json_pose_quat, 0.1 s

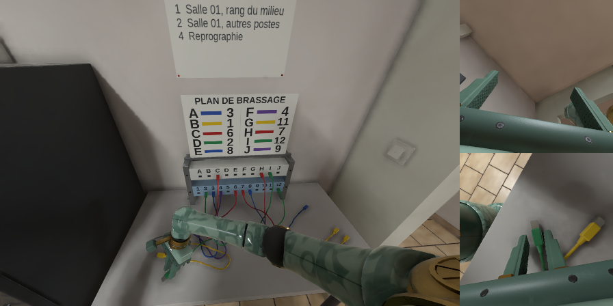R 424 51 844, -17 42 -89, 93 36 0, 24. L 219 349 1301, 0 -14 99, -90 -44 -6, 110. Base. Head -25 32. Camera 125 -38 1467, 77 -36 -53, -42 -91 0
{"right": {"position": [0.424, 0.051, 0.844], "rotation": [0.191, -0.549, -0.803, -0.129], "gripper": 0.024}, "left": {"position": [0.219, 0.349, 1.301], "rotation": [0.527, 0.037, -0.060, 0.847], "gripper": 0.110}, "base": [0.000, 0.000, 0.000], "head": [-0.437, 0.558]}

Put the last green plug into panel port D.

{"right": {"position": [0.424, 0.052, 0.838]}}
